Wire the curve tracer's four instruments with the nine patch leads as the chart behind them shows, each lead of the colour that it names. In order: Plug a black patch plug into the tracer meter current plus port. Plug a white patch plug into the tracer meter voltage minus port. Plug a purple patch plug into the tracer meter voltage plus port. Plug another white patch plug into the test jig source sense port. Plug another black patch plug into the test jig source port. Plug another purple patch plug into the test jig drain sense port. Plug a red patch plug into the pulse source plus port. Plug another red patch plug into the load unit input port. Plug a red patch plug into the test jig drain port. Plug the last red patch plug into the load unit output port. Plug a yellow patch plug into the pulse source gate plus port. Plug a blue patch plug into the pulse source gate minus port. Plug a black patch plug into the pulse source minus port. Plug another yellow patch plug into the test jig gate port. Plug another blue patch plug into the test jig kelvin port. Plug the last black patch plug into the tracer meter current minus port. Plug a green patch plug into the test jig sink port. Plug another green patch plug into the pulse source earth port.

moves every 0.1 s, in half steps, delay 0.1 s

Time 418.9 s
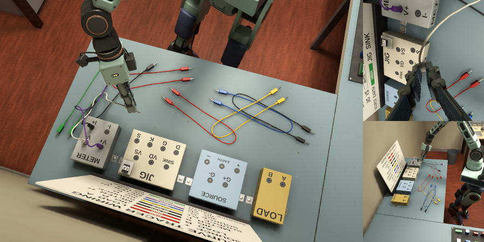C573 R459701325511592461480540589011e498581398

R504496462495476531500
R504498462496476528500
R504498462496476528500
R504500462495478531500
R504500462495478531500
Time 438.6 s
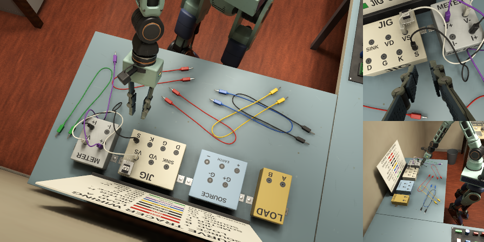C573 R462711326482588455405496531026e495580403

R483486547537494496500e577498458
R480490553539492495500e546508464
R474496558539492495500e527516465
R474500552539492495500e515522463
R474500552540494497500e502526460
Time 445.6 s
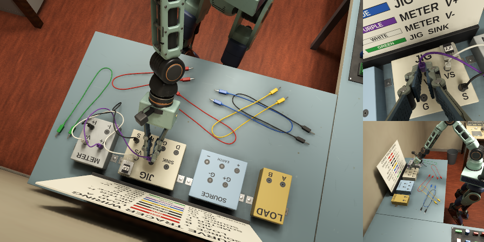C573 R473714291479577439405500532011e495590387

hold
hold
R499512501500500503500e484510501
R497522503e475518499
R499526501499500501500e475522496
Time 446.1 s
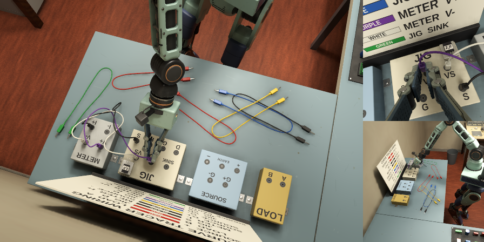C573 R473715291479576439405499532011e492592387

R500524500496498501500e479520495
R500524500e483520493
R500520500e486516494
R500512500e492510497
Re496504498
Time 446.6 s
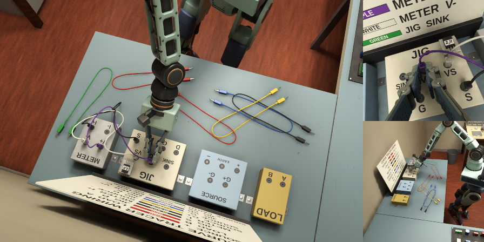C573 R472721292478575437405499532011e487597386

hold
hold
R500510500
R500518500
R500524500503500500500
R500526500504500499500
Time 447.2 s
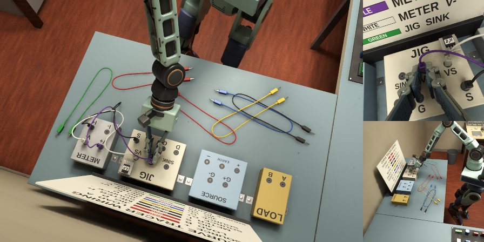C573 R472722292478574437405499532011e486599385

R499530499506500497500
R500532500
hold
hold
R500520500
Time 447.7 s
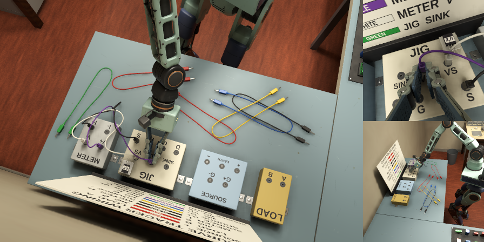C573 R472724291478575437405499532011e486600384

R500508500504500499500
R501500501501500499500
R500492503500500500500
R500494503
R501496501
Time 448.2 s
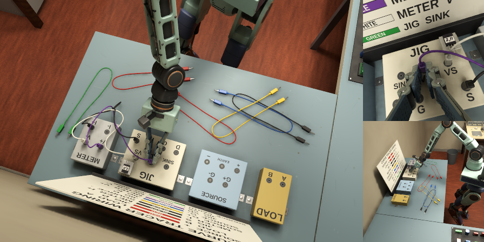C573 R472724291478575437405499532011e486599385

hold
hold
R500496503500500500515
hold
hold
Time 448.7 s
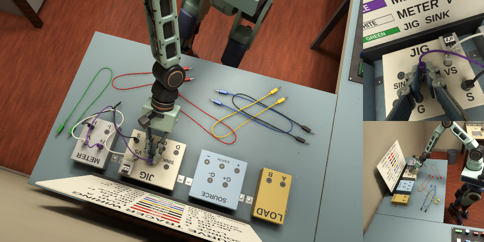C573 R472723292478575437405499532016e486599384

hold
R504488510e499490511
R511464530e507464532
R514452546507496502500e538444533
R519456548521488505500e583434517
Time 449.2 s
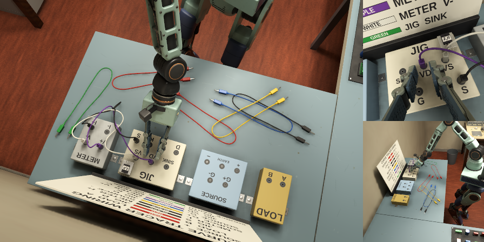C573 R474718296478575438405499532026e487595388

R516470542529484509500e611444498
R514478533529484509500
R511484528528484507500
R511484525529484509500
R513484529531482510500
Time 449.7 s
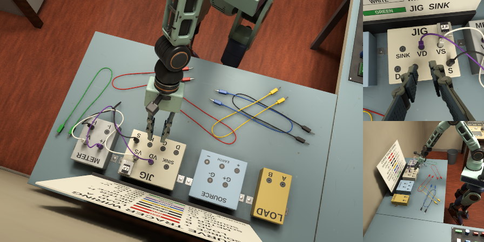C573 R478711306481587454402487516026e513583388

R514488533532482512500
R512492535532482512500
R514494536533482510500
R514496536533482510500
R514498536533482510500
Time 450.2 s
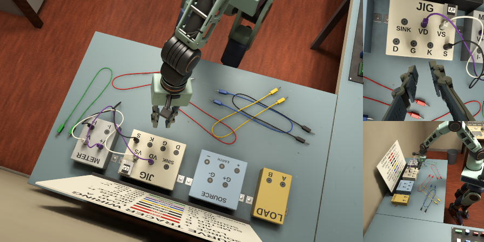C573 R482709316478595478403476493026e536585383

R514500536533482510500
R514502536533482510500
R515504535533482510500
R515506535532482509500
R515506535532480509500
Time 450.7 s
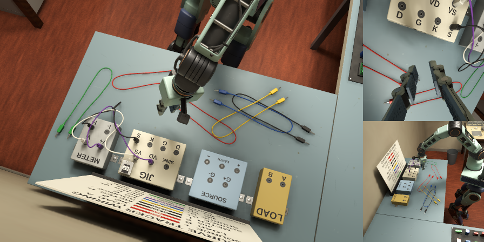C573 R485709326471596503409473469026e547589380

R514506536533480510500
R514508536532482512500
R515510535531482510500
R514510533532482509500
R514512533532482509500
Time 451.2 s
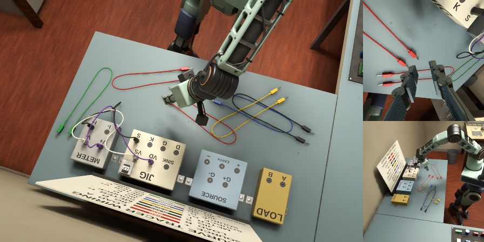C573 R489711335460588524419478445026e555596376

R512514532532482509500
R514516533532482509500
R512518532533482510500
R512522532532482509500
R512526532529482509500
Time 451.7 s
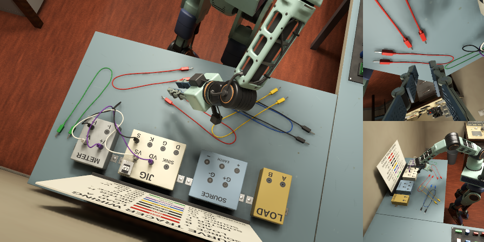C573 R493715344447574541432491427026e563605372

R511534533522486507500
R514540533515492505500
R509528522
R504510507503498500500
hold
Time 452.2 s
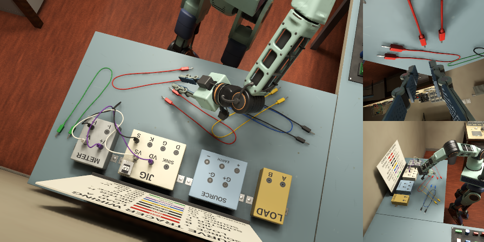C573 R495723351439564547439500421026e570615370

hold
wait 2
R495524494499502499500
R488548489e496542477
R487558488
R493552493
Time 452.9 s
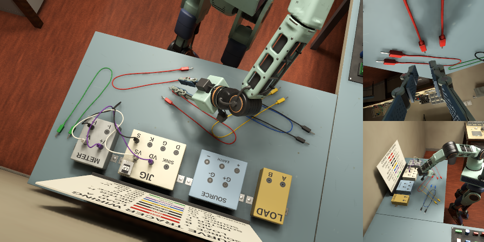C573 R494728350440565547438500421026e569619367

R497542497
R499532499
R500518500
hold
R500504500499500499500
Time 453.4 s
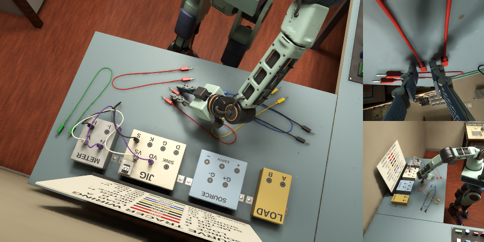C573 R493738349440564547438500421026e568627364

hold
R500504500499500499490
R500504500500500500490
R500504500500500500490
R500504500499500499484
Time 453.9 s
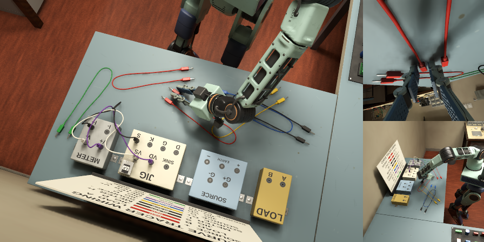C573 R493738349440565547438500421016e568627364

R500504500499500499500
hold
hold
hold
R500498500
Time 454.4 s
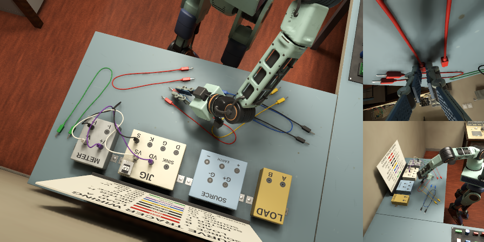C573 R493738349440565547438500421011e568627364

R504476496
R508448491
R511426485492504497500
R512418481483510493500e494424532
R515426481476514492500e488424535
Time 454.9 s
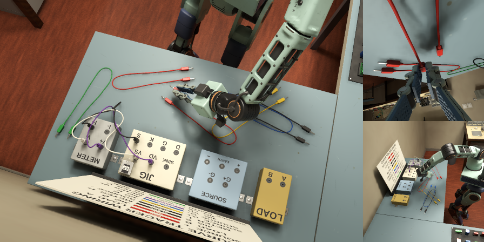C573 R495728347441567545438498422011e568619367

R517438477472516490500e481428536
R518448476471518488500
R521454470471518488500
R523460466471516488500
R526464463471516488500
